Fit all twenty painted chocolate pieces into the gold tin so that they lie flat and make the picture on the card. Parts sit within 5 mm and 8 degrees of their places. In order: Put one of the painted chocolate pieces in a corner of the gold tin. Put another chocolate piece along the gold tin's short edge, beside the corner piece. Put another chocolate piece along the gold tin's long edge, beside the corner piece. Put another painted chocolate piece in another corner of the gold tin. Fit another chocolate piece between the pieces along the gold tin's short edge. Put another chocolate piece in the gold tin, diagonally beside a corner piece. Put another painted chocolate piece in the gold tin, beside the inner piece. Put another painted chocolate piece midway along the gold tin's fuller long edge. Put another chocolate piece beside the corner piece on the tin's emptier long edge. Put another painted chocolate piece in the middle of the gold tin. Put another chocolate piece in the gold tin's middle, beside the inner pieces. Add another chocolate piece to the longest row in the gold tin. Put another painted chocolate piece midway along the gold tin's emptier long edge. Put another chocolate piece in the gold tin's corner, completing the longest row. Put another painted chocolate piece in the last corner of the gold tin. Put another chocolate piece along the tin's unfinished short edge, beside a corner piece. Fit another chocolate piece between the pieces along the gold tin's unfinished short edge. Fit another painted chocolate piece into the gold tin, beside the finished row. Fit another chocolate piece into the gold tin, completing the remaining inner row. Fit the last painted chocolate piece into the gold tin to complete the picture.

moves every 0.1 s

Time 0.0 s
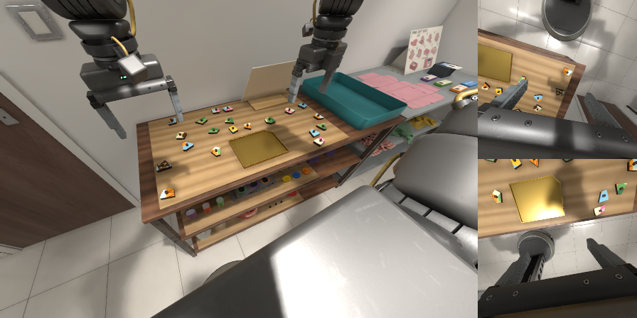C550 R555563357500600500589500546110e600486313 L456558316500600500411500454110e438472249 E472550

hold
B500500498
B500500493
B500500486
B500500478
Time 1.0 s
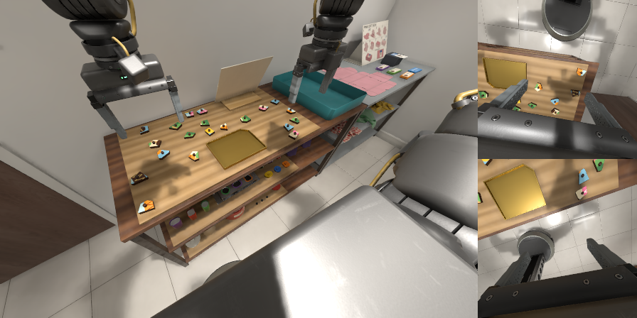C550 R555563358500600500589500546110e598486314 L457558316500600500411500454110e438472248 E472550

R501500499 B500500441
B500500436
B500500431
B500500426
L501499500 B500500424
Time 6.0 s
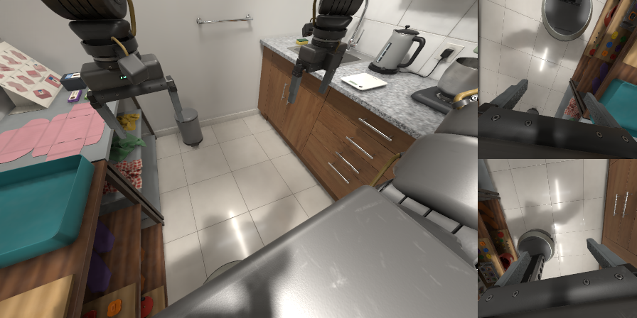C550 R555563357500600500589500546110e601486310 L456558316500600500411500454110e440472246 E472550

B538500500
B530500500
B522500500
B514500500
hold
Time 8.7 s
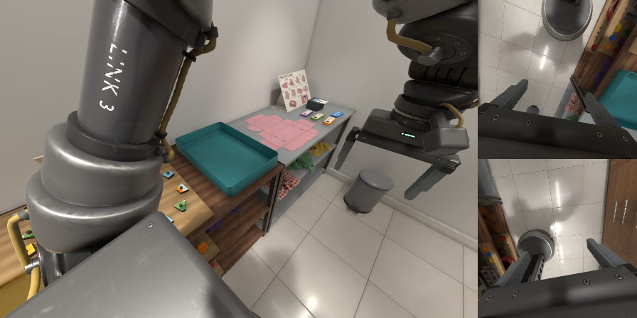C539 R644567225500600500576500435110e619490167 L570563301500600500424500565110e501476293 E541539

B500500517
B500500527
R499500502 B500500535
L499500502 B500500544
B500500551
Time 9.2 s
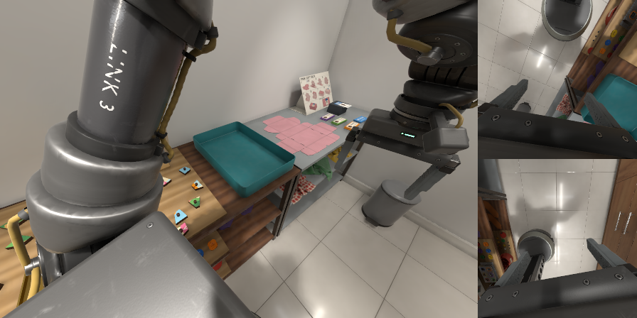C539 R644567225500600500576500435110e618490165 L570563302500600500424500565110e502476293 E541539

R500499501 L499500501 B500500559
B500500564
R499499501 B500500570
R499500501 B500500575
R499500501 B500500579
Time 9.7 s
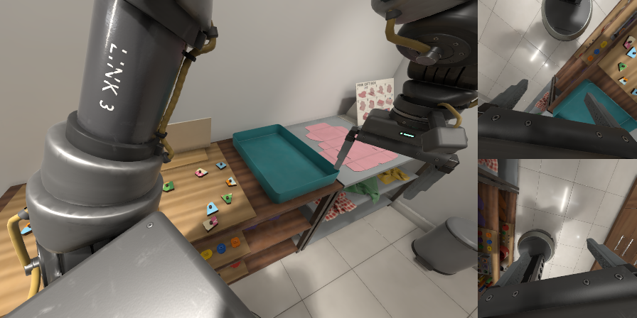C539 R644567225500600500576500435110e618490164 L570563302500600500424500565110e503476293 E541539

B500500580
L498500500 B500500582
B500500585
L499499500 B500500585
B500500581
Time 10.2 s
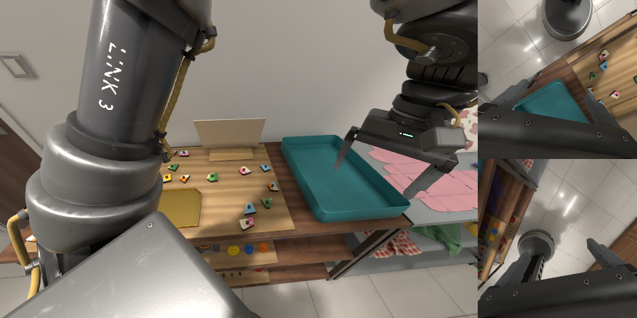C539 R644567226500600500576500435110e618490163 L570563302500600500424500565110e503476293 E541539

B500500579
B500500576
B500500572
B500500566
B500500560
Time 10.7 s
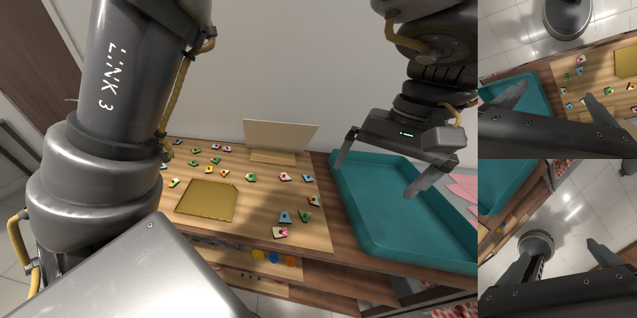C539 R644567225500600500576500435110e618490164 L570563302500600500424500565110e502476293 E541539

L500500499 B500500554
B500500548
R500500499 B500500539
R500500499 B500500530
R500500498 B500500521
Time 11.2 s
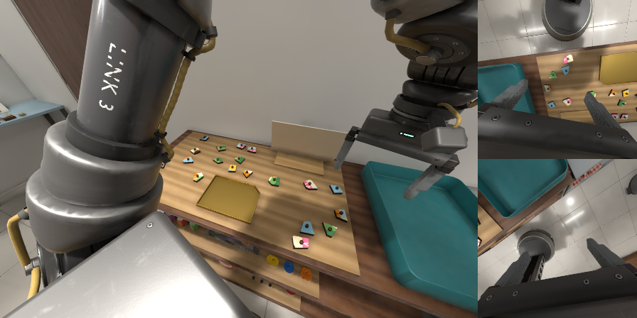C539 R644567225500600500576500435110e619490166 L570563301500600500424500565110e501476293 E541539

L501500499 B500500512
R500499498
hold
R500500499
hold
hold
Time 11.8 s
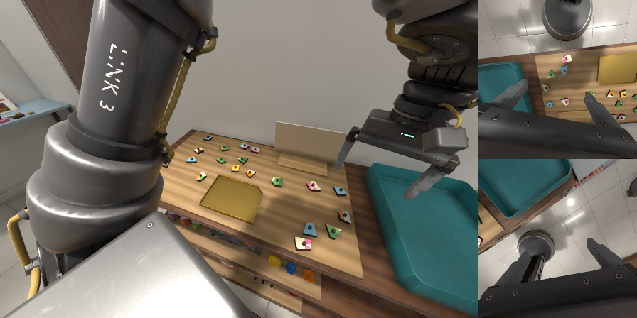C539 R644567225500600500576500435110e619490167 L570563301500600500424500565110e501476293 E541539

L490505508500494500460
L480511517500487500460e486499521
L468517527500483500460e478503538
L461519533500482500460e474508550
L457521536500482500460e470511552
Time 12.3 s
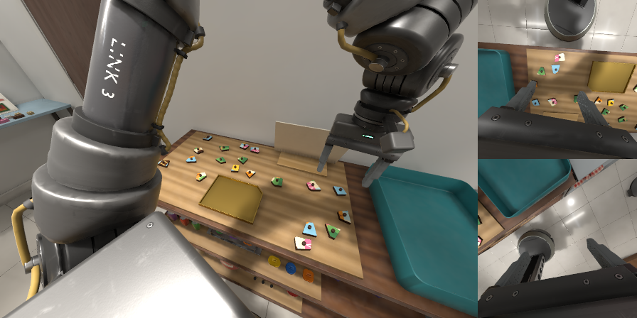C539 R644567225500600500576500435110e619490167 L559568311500600500413500549073e493478306 E541539

L457522535500482500460e469514550
L458522534500482500460e469518548
L458521534500482501472e467520546
L458521535500482501500e466524544
L458522535500482500500e465524539
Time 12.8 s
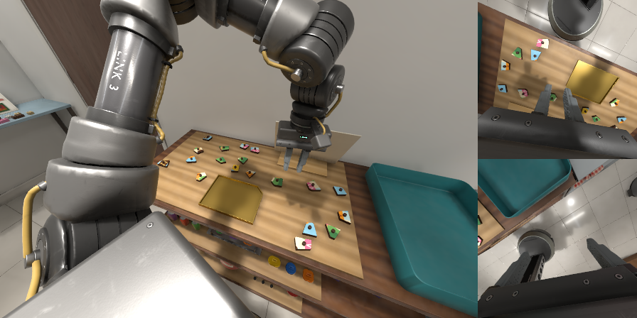C539 R644567225500600500576500435110e619490167 L538579328500600500402500520024e477487330 E541539

L458522535500482500500e463527537
L458522535501482501500e462530535
L457522535501482501500e461532532
L458522535501482501500
L458521535500482500500
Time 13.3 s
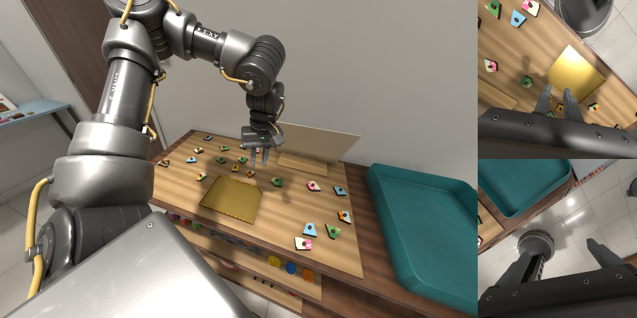C539 R644567225500600500576500435110e620490167 L517590345500600500401500489024e458501347 E541539

L458521535500482500500
L458521535500482500500
L458522535501482501500e465521507
L458522535501482501500e466521505
L458522535501482500500e467520503
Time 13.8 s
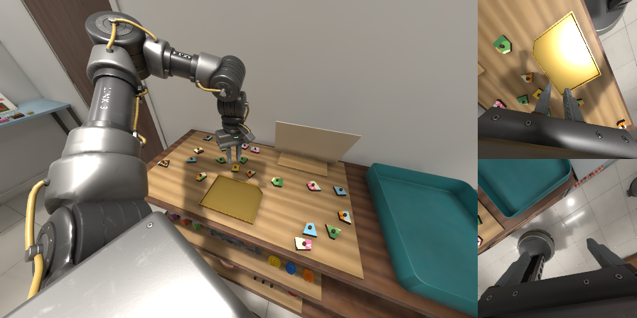C539 R644567225500600500576500435110e619490167 L497601363500600500409500459024e439512352 E541539

L458521535500482500500e467527505
L458521535500482500500e468532505
L458522536500482500500
L458522535501482501500
L458522535501481501500
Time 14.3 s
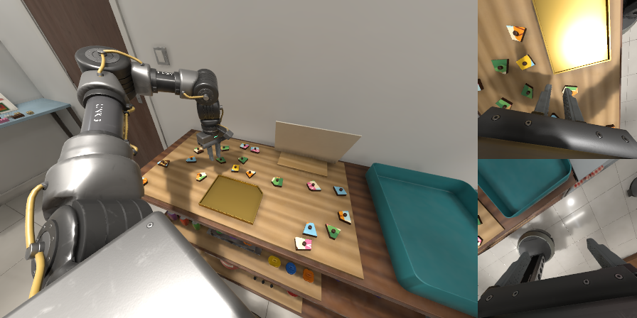C539 R644567225500600500576500435110e620490167 L476612380500600499426500433024e424526353 E541539

L459521535501482500500
L458521536501482500500
L459521536501482500500
L458522536501482501500
L459521535501482501500e497521504
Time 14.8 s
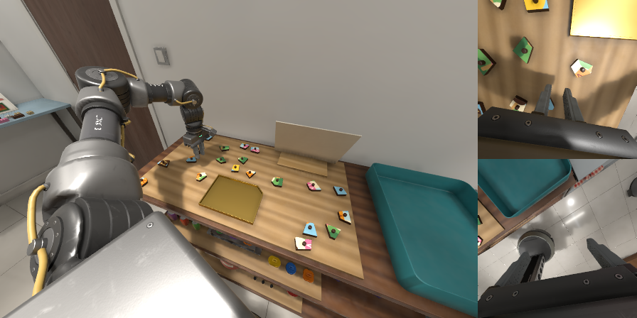C539 R644567225500600500576500435110e620490167 L455623398500600500450500413024e417536354 E541539

L463519532501482500500e500520505
L469516527501482500500e503516505
L477512521501484500500
L484508515501487500500
L492505509501492500500
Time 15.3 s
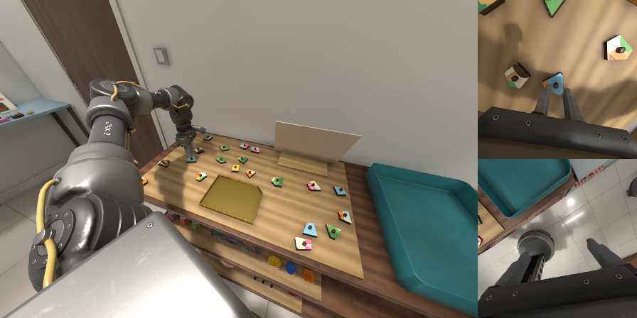C539 R644567225500600500576500435110e620490167 L441630410500600500477500403024e418543356 E541539

L498504503
hold
L501501500500500500500
hold
L500500500
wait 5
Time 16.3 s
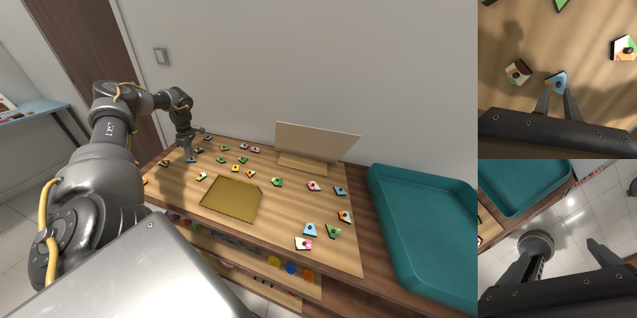C539 R644567225500600500576500435110e619490167 L440632411500600500480500402024e419544356 E541539

L500506498
L501512497e497509500
L501515497e498512501
L500512499
L500508500
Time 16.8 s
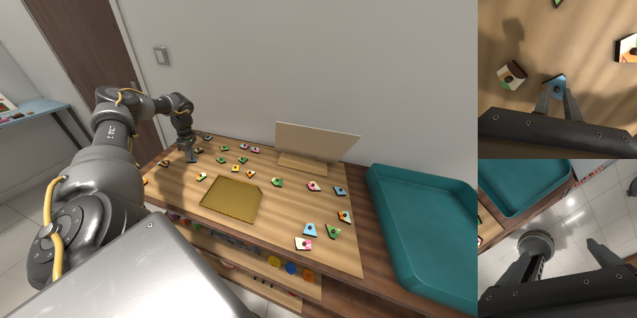C539 R644567225500600500576500435110e620490167 L440637410500600500480500402024e418547356 E541539

L500504500
hold
L500500500
L500500500500500500484
hold
hold
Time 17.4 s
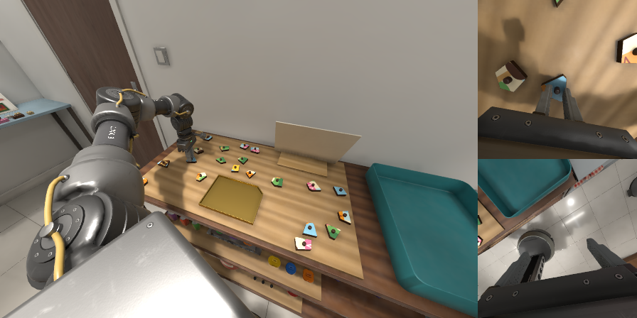C539 R644567225500600500576500435110e620490167 L440638410500600500480500402014e418548356 E541539

hold
hold
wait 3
L500488500500497500500
L501478499500493500500
L507476496500488500500
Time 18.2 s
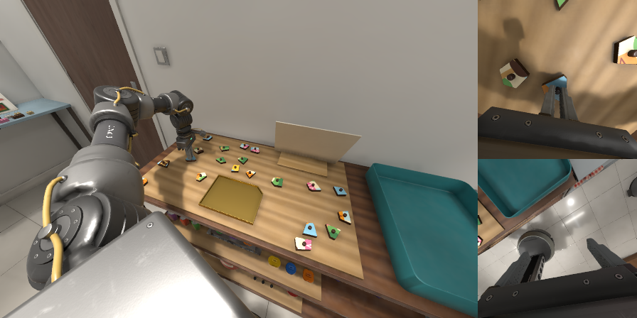C539 R644567225500600500576500435110e620490167 L440634410500600500484500401011e418546356 E541539

L514483490500484500500
L522488485500481500500
L528491481500480500500
L532494479500480500500
L532497478500480500500
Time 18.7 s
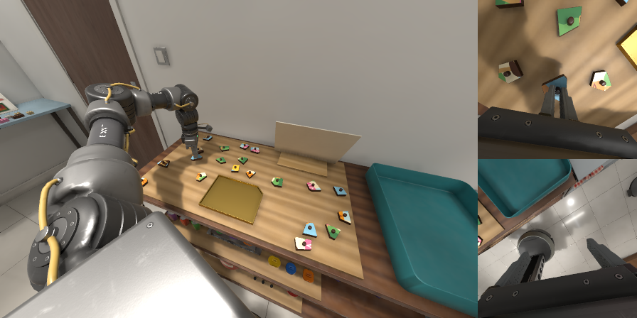C539 R644567225500600500576500435110e620490167 L451628402500600501515501401011e416545355 E541539

L532500477499480500500
L532500478499480500500
L533500478499480500500e510496504
L534500478500480500500e513496505
L532500477500480500500e513497505
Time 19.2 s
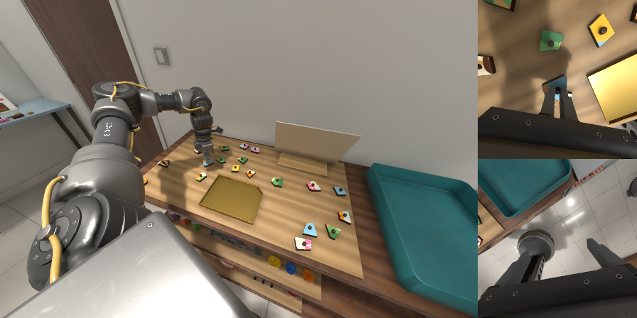C539 R644567225500600500576500435110e620490167 L467628391499600500548500412011e421544357 E541539

L533499478500480499500e514496505
L533500478500480499500e518491505
L533500478500480500500e522490506
L532500477499480500500e522493506
L532499478499479500500e522496506
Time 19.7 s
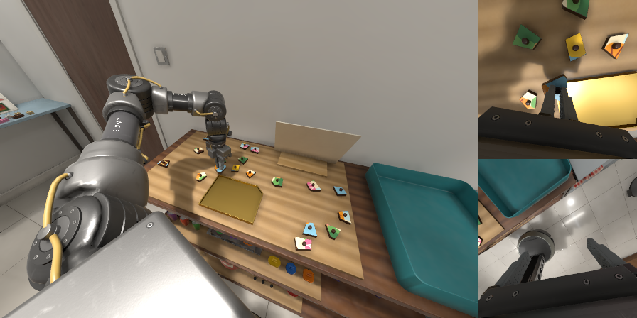C539 R644567225500600500576500435110e619490167 L484628380499600500574501433011e430540360 E541539

L532500478500479499500e523496505
L533500478500480500500e525497506
L533499477500480500500e527499506
L533499478499480500500e529497505
L533500478500480499500e531491502
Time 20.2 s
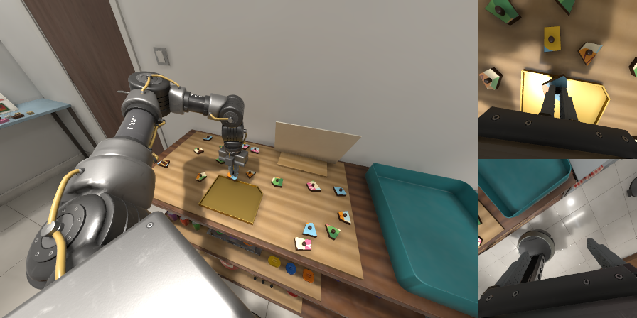C539 R644567225500600500576500435110e620490167 L500628369499600500593500463011e443539363 E541539

L533500478500480500500e533489501
L532501477500480500500e533493501
L532502478500479500500
L529503480500479499500
L525503483499480499500
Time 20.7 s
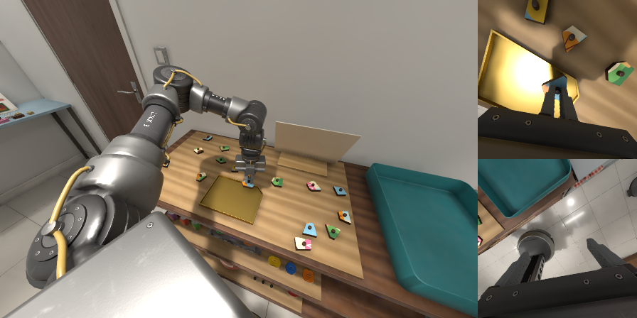C539 R644567225500600500576500435110e619490167 L515628359500600500600500497011e460537363 E541539

L518502488499483500500
L513502491500486500500
L507503495500491500500
L503503498
L500502500
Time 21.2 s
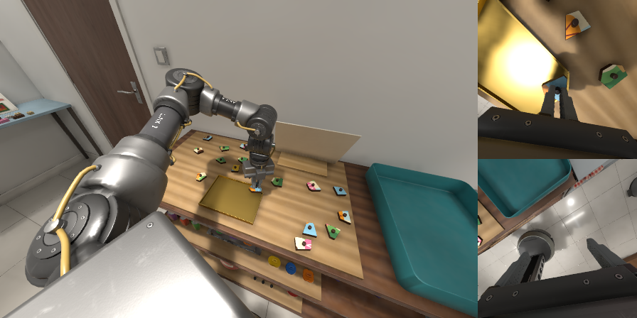C539 R644567225500600500576500435110e619490167 L521630355500600499598500518011e466538363 E541539

hold
hold
hold
L500505500500499500500
L501510501
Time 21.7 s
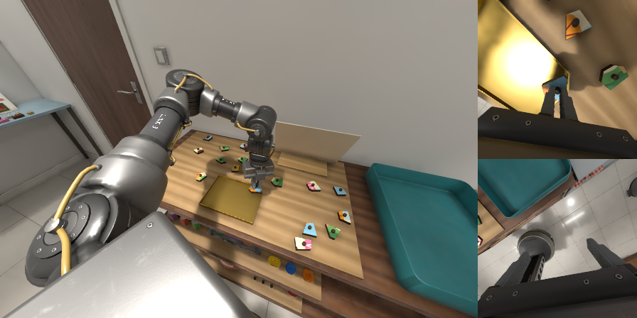C539 R644567225500600500576500435110e620490167 L521631355500600499598500518011e466539363 E541539

L501513501
L501511501
L501509501
L502507500
L502505500
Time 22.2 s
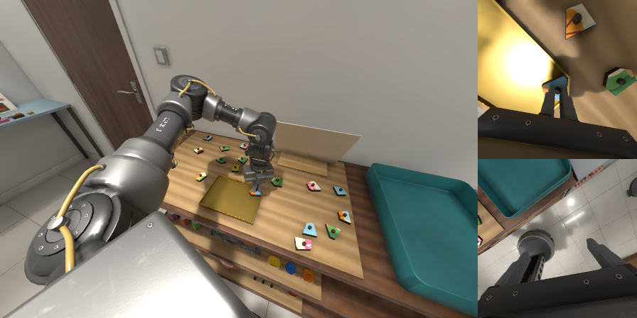C539 R644567225500600500576500435110e620490167 L522636355500600499598500518011e467542364 E541539

hold
hold
L500500500
hold
hold
L500500500500500500514
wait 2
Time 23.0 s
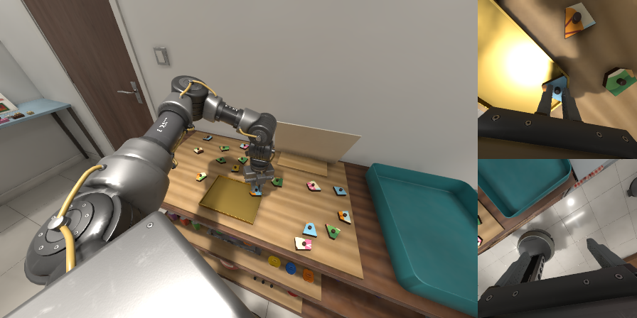C539 R644567225500600500576500435110e620490167 L522637355500600499598500518025e468543364 E541539

hold
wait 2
L500491500500503500500
L501483499500507500500e501486497
L511481496500511500500e509484496
L524486491500514500500e524488494
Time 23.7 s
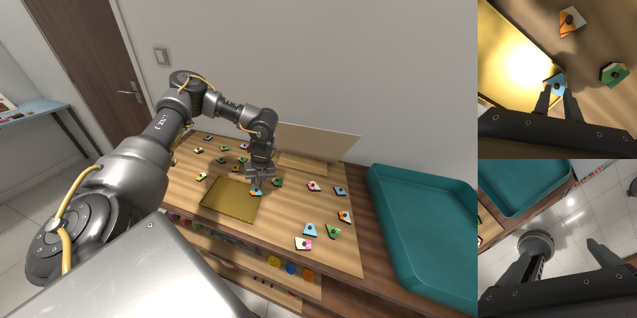C539 R644567225500600500576500435110e620490167 L524632355500600499599500510025e468539363 E541539

L539492486500516500500e538492492
L548496483500517500500
L552498481500517500500
L553499481501517500500
L553500480500518500500
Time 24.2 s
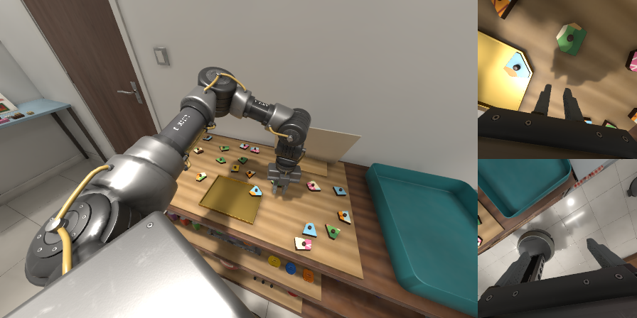C539 R644567225500600500576500435110e619490167 L546629346500600500598500482025e491537357 E541539

L552500481500517499500
L552500481500517499500
L552500481501517499500e548499469
L553500480500518500500
L554499481500518500500
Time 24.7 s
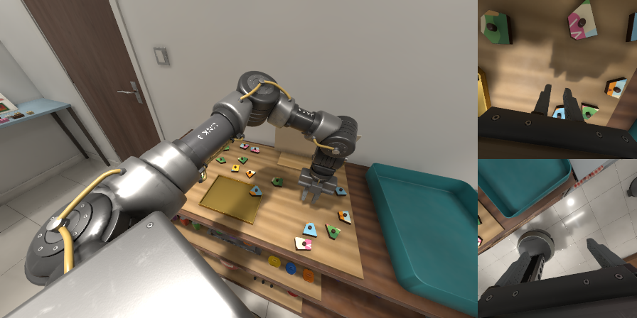C539 R644567225500600500576500435110e619490167 L572629337500600500588500453025e516537343 E541539

L553500481500517500500
L552501482501517499500
L546502483501517499500
L540503486500517499500
L530503489500515499500
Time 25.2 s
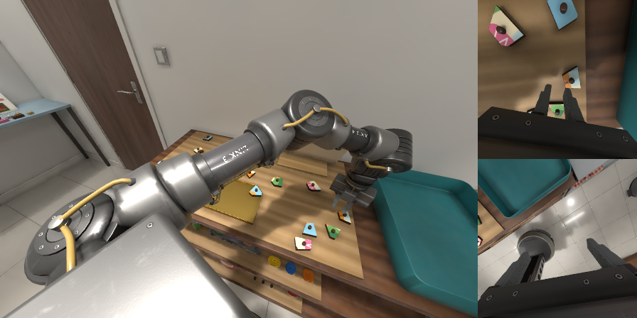C539 R644567225500600500576500435110e619490167 L596630328499600500571500430025e536542320 E541539

L522503493500513499500
L512503496501508499500
L504504499
L500503501500500500500
hold
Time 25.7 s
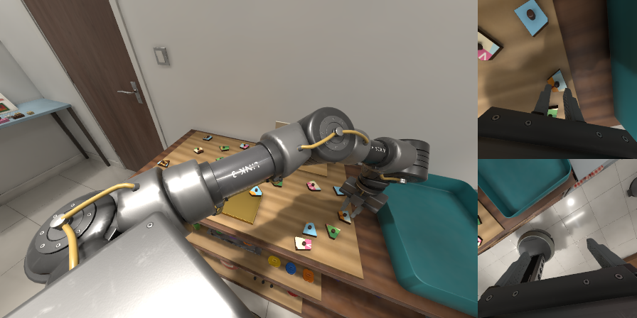C539 R644567225500600500576500435110e619490167 L602632326500600500562500421025e541545313 E541539

hold
hold
L500508501
L499516502
L499517501
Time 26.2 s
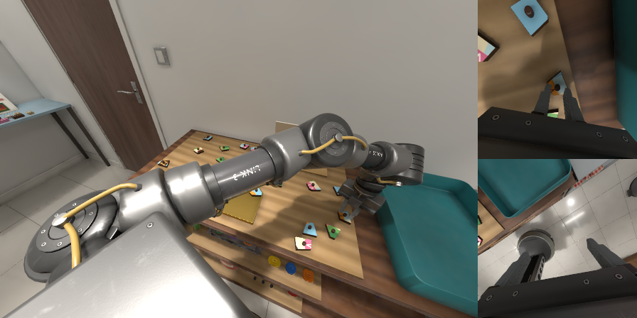C539 R644567225500600500576500435110e619490167 L602636327500600500562500421025e542548312 E541539

L500511501
L500505500
hold
L500500500
L500500500500500500484
hold
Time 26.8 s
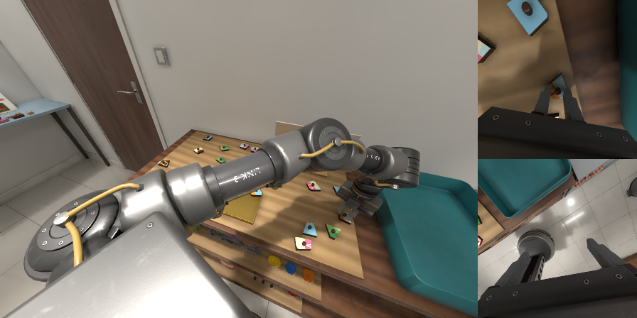C539 R644567225500600500576500435110e619490167 L602638327500600500562500422025e542550312 E541539

hold
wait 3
L500500500500500500497
hold
hold
L499488500500504500500
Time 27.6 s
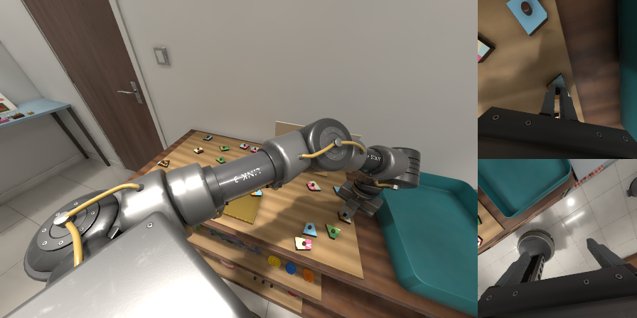C539 R644567225500600500576500435110e619490167 L602638327500600500562500421010e542550312 E541539

L498477501500506500500
L489474503500505500500
L476481505
L461488509500501500500
L451492511e458474549
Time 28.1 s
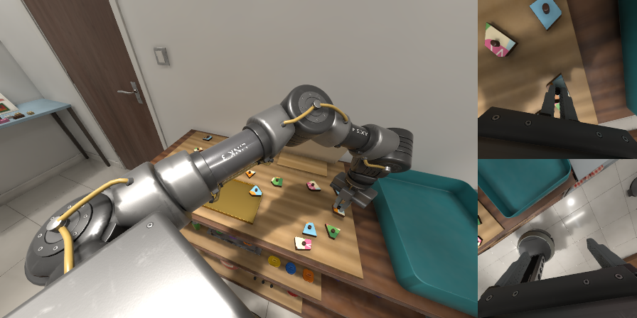C539 R644567225500600500576500435110e619490167 L591628329500600500557500418010e534539323 E541539

L445496512e454478548
L444498511
L444500511499501500500
L445500512
L445500513
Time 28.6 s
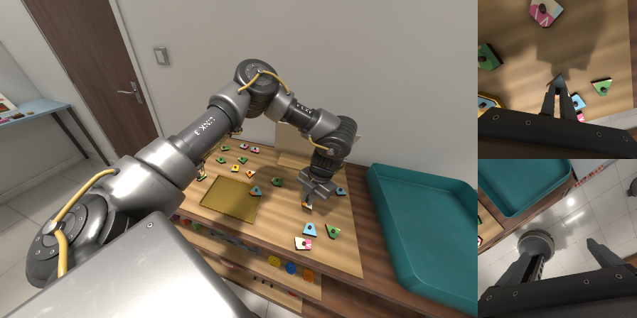C539 R644567225500600500576500435110e619490167 L564628335501600500556500417010e511531344 E541539

L445500512
L444500512500500501500e455492522
L444500511500501501500
L445500511
L447501511
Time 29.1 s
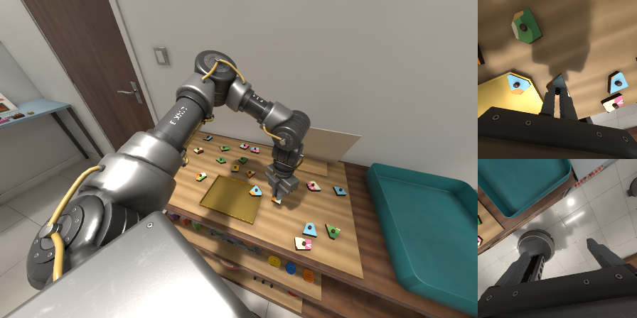C539 R644567225500600500576500435110e620490167 L537628341500600500555500416010e488528355 E541539

L451503511
L459504509
L469503506
L478502504500501501500
L488503502e491499501
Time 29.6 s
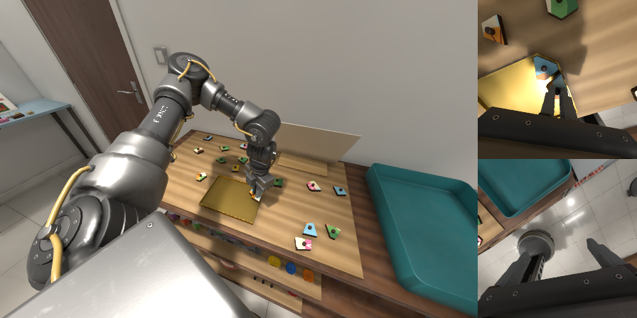C539 R644567225500600500576500435110e620490167 L520629344500600500554500416010e470529360 E541539

L495504501
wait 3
L500500500
hold
L500503500
L500508500
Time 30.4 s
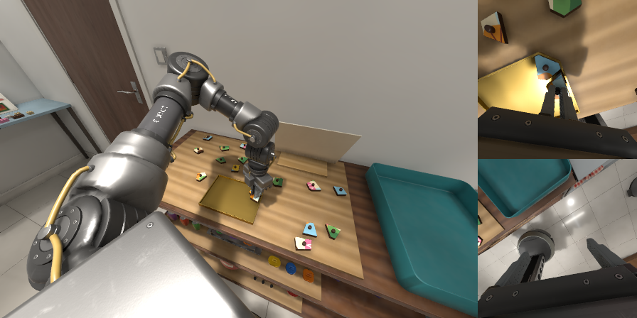C539 R644567225500600500576500435110e619490167 L520630344500600500554500416010e470529360 E541539

L500511500
L500512500
L501510501e500513504
L503508501e498515505
L503506502
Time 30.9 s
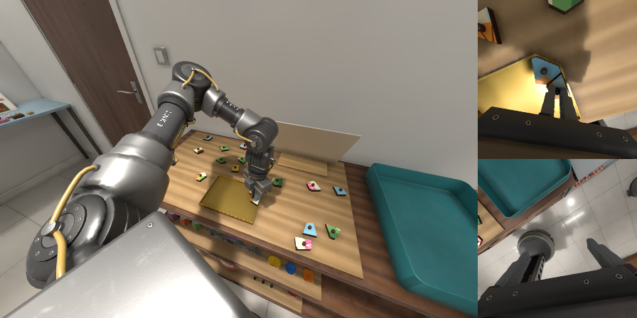C539 R644567225500600500576500435110e619490167 L520636345500600500554500416010e471535362 E541539

hold
hold
L500500499
hold
hold
